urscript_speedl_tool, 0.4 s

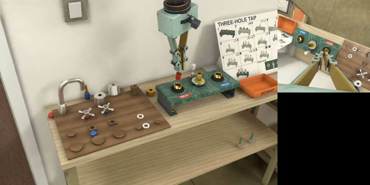R 161 532 945, 14 98 13, -77 19 -61, 7. Camera 720, 0 57 82, 100 -1 0

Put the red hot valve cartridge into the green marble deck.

speedl(in_tool([-0.003, 0.001, 0.008, 0.04, 0.10, -1.41]), a=5)
rq_move(255)
